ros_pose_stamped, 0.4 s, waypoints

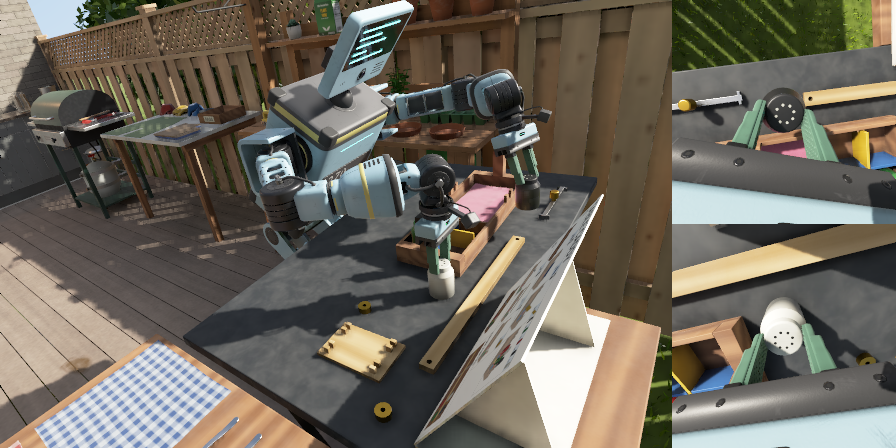R 592 -292 883, 0 0 -100, 0 -100 0, 42. L 668 43 958, 35 -12 -93, -34 -94 -1, 43. Base. Camera 966 -983 1425, -61 64 -47, 77 62 -17
right_pose: {position: {x: 0.5923, y: -0.2917, z: 0.8833}, orientation: {x: 1.000, y: 0.002, z: 0.001, w: 0.001}}
right_gripper: {position: 0.0424}
left_pose: {position: {x: 0.6682, y: 0.0431, z: 0.9581}, orientation: {x: 0.967, y: -0.169, z: 0.187, w: 0.030}}
left_gripper: {position: 0.0429}
base: {forward: 0.0000, left: 0.0000, turn_left: 0.000}

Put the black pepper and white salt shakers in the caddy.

right_pose: {position: {x: 0.5924, y: -0.2921, z: 0.8833}, orientation: {x: 1.000, y: 0.001, z: 0.001, w: 0.001}}
right_gripper: {position: 0.0371}
left_pose: {position: {x: 0.6457, y: 0.0135, z: 0.9726}, orientation: {x: 0.944, y: -0.270, z: 0.183, w: 0.048}}
left_gripper: {position: 0.0371}
